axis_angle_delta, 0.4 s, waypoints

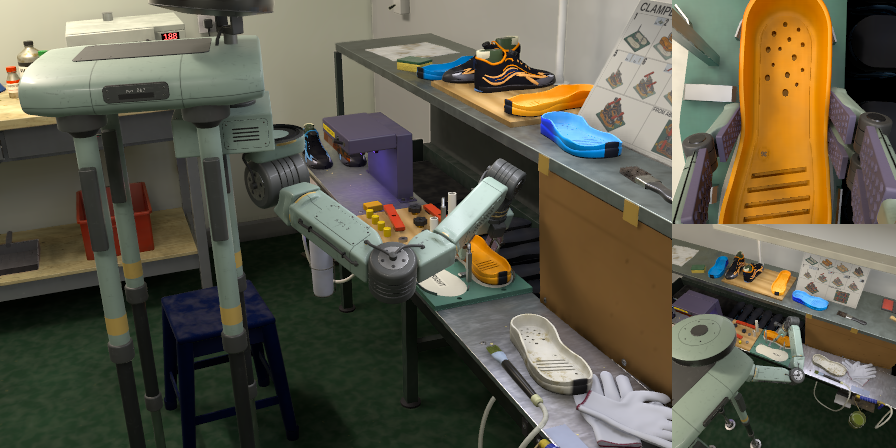R 689 40 45, -11 46 -88, 97 23 0, 64. Base. Camera 202 -1673 859, 8 92 -38, 99 -11 -5

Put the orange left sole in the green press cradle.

gripper: 8.8
base: 0.0 0.0 0.0
